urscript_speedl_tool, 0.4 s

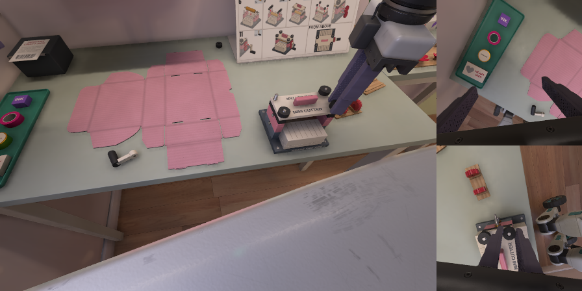R 256 282 292, 0 100 0, -20 0 -98, 24. L -443 172 282, 0 100 0, 65 0 76, 128. Base. Head -20 57. Camera 390, 0 84 55, 100 0 0

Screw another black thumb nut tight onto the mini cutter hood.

speedl(in_tool([-0.001, 0.000, 0.000, 0.00, -0.01, -0.01]), a=5) # right
rq_move(177) # right
speedl(in_tool([0.000, 0.000, 0.000, 0.00, 0.00, 0.00]), a=5) # left
rq_move(0) # left
set_base([0.000, 0.000, 0.000])
set_head([0.00, 0.00])
